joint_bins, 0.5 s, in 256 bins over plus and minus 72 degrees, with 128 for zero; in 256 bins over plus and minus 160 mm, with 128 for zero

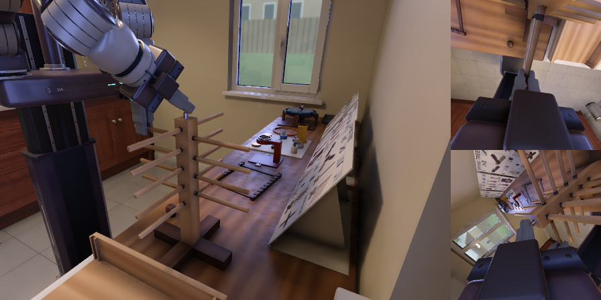R joints 7 58 5 64 -123 -73 162, 595 -77 370, 4 81 -59, -28 -56 -78, 0. L joints -33 51 -1 83 1 47 35, 467 -79 301, -1 0 -100, 5 -100 0, 9. Torso joints 885. Base. Camera 921 -453 469, -49 79 -37, 85 53 2

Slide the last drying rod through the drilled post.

128 128 128 128 128 128 128 1 128 129 128 127 127 129 129 0 128 128 128 128
